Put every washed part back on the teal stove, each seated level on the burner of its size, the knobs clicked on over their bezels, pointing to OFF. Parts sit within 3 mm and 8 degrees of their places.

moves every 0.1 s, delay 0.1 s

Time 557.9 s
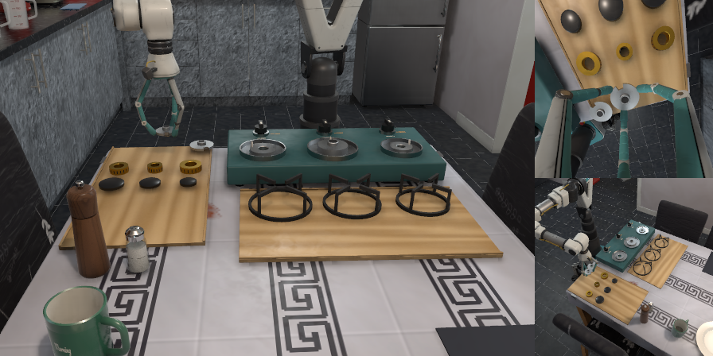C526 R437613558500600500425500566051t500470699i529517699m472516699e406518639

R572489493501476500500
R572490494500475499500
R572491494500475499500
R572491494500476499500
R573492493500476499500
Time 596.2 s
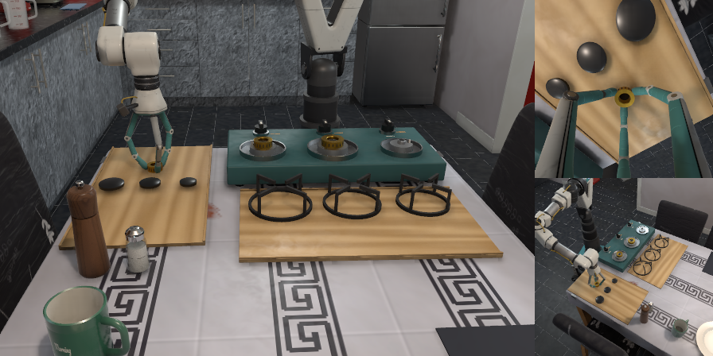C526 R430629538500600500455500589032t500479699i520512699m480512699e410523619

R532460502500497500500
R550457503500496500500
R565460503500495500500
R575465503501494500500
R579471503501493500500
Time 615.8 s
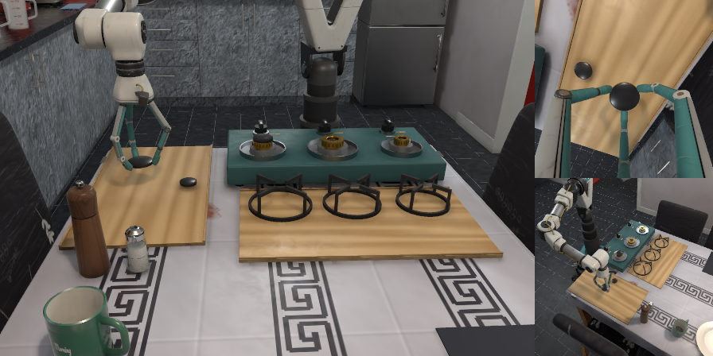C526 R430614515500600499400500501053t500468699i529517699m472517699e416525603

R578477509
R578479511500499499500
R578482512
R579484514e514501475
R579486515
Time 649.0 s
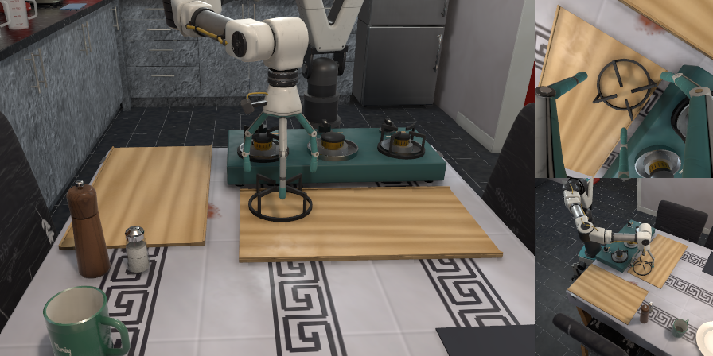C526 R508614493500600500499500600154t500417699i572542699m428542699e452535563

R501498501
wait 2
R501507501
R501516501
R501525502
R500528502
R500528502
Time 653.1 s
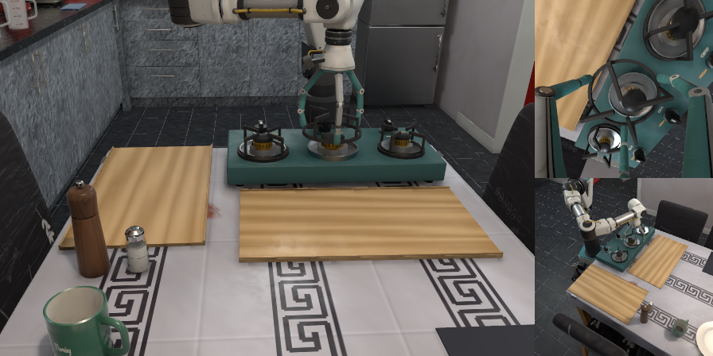C526 R540603534500600499497501600135t500427699i564538699m436538699e455533561

R505518517
R502511508
hold
hold
hold
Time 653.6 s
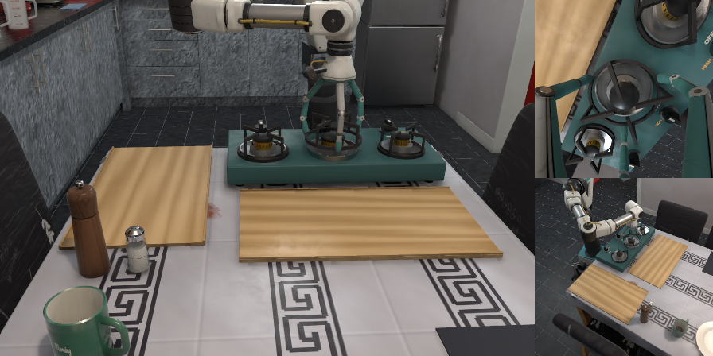C526 R542610540500600500497500600135t500427699i564538699m436538699e456536561

R500501501
R501504500
R501509500
R501511501
R500513501t500525501i469480500m529481500
R500512501
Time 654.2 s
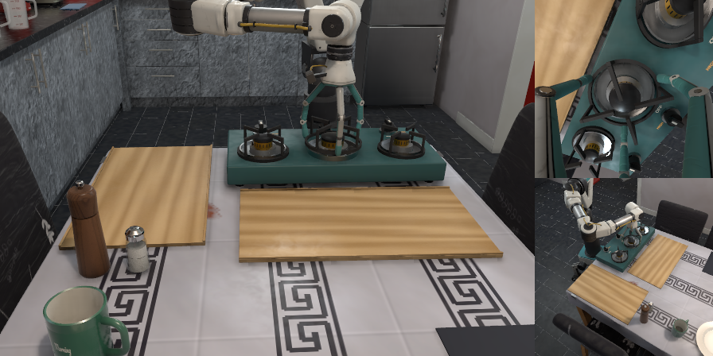C526 R542613540500600500497500600135t500427699i564538699m436538699e456538561

R500510501
R501506502
R501502502
hold
hold
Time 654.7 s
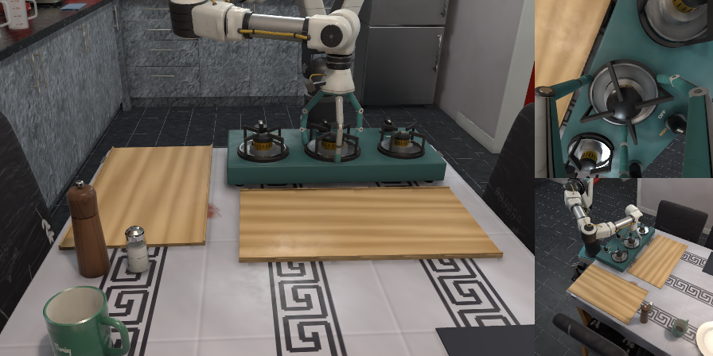C526 R542617540500600500497500600135t500427699i564538699m436538699e456540562

hold
hold
R501499501
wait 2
R500501501t500512501i485490501m515490501
Rt500499500i499500500m500500501
R500500501i501500500m499500500
R500498501t500499500i501501500m499501500e498496500
R501488501t500498500i501501500m499501500
R501473501t500498500i502501500m498501500
R500452503t500491500i507503500m493503500
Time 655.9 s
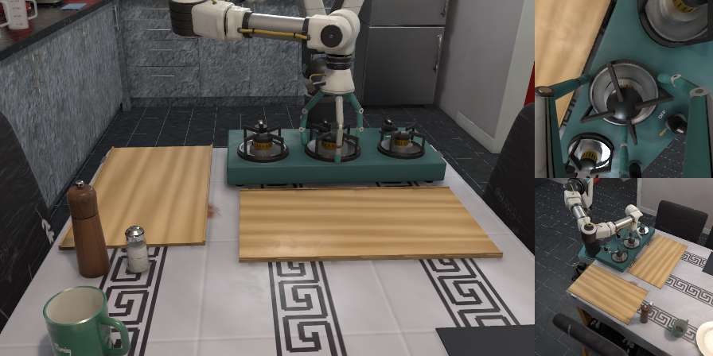C526 R542617540500600500497500600140t500425699i566540699m434539699e456539561

R500435504t500487500i511505500m489505500
R500425506t500484500i514507500m486507500
R501424508t500488500i510506500m490506500
R501436509
R500451509
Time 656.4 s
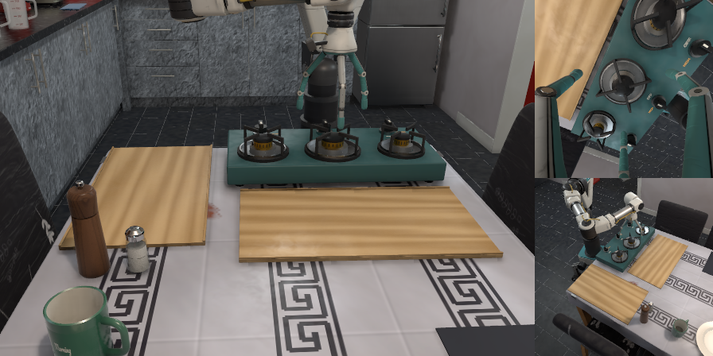C526 R541591541501600500497500600175t500406699i582548699m418547699e455529560

R500471506
hold
hold
hold
hold
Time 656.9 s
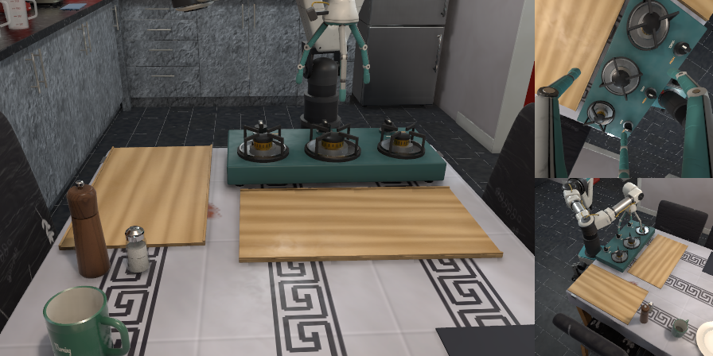C526 R541578543500600500497500600175t500404699i583549699m417548699e456524559

hold
hold
hold
hold
hold
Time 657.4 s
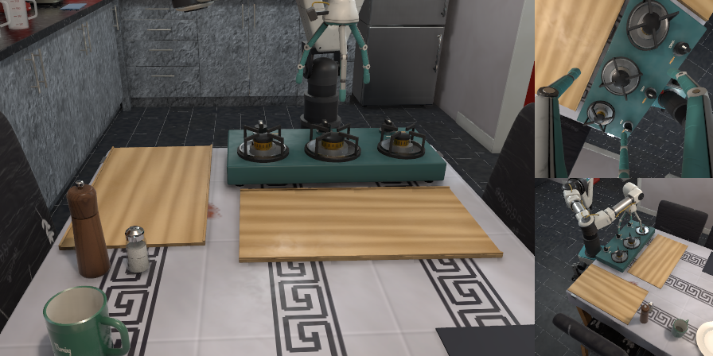C526 R541578543500600500497500600175t500404699i583549699m417548699e456524559

hold
hold
hold
hold
hold
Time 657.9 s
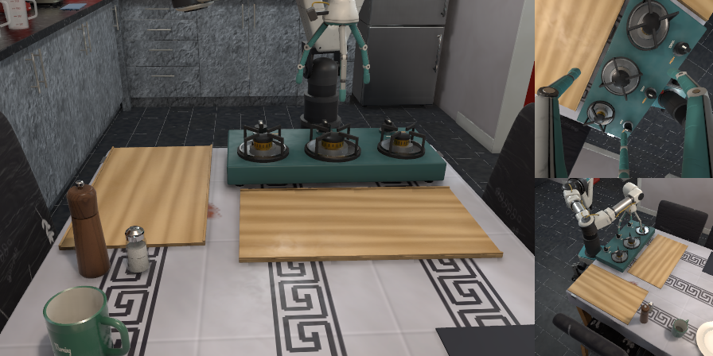C526 R541578543500600500497500600175t500404699i583549699m417548699e456524559

done
